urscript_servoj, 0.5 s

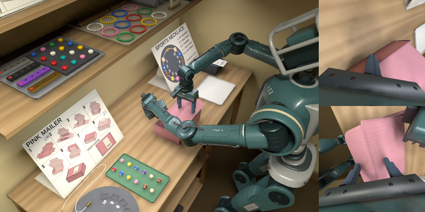R joints 98 4 -109 74 108 -77 -22, 472 31 160, -9 0 -100, 100 -4 -9, 68. L joints 67 14 -70 43 92 -71 -14, 607 62 62, 0 -50 -87, -58 -71 40, 0. Torso joints 426. Base. Camera 30 980 1098, 40 -63 -66, -84 -54 0
servoj([1.7131, 0.0611, -1.8943, 1.2848, 1.8832, -1.3495, -0.3767]) # right
rq_move(96) # right
servoj([1.1661, 0.2395, -1.2142, 0.7568, 1.6053, -1.2363, -0.2514]) # left
rq_move(255) # left
set_torso([0.426])
set_base([0.000, 0.000, 0.0000])

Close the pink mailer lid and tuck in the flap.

servoj([1.8135, 0.0755, -2.0371, 1.5718, 1.5943, -1.1163, -0.0734]) # right
rq_move(129) # right
servoj([1.1832, 0.2446, -1.2624, 0.7556, 1.6498, -1.2189, -0.2528]) # left
